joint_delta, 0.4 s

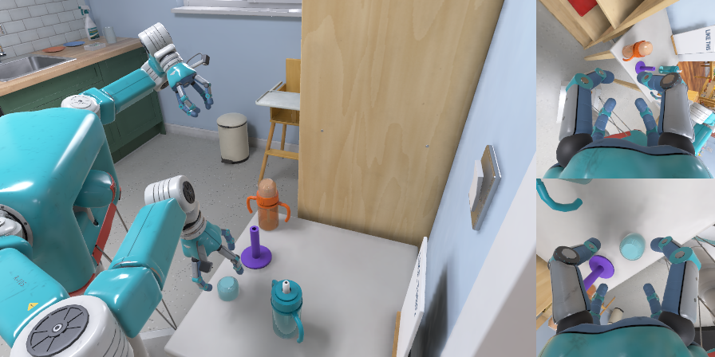R joints 80 69 -67 132 -101 82 117, 406 -216 93, 30 5 -95, -78 59 -21, 87, tips 0 -50 123, 50 0 123, 0 50 123, -50 0 123. L joints 75 69 -24 127 -83 88 54, 402 179 299, 46 -44 -77, 76 -25 60, 46, tips 0 29 123, 30 0 123, 0 -30 123, -29 0 123. Torso joints 398. Base. Camera 440 -735 657, 12 82 -56, 98 -17 -3

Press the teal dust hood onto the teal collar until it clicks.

R490496494501482495498501i500500500m500500500r500500500 L500500500500500500500499t500499500i500500500m500500500r499500501 B500500500
